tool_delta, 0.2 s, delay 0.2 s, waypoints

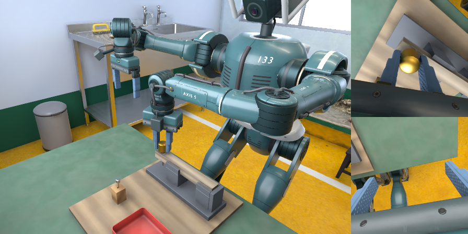R -167 330 846, 1 100 0, -68 1 73, 110. L -30 443 659, 0 100 0, 91 0 -42, 29. Base. Camera 563, 1 46 89, 100 -2 0

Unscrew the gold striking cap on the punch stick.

R499501501 L499500500500500395471 B500500500
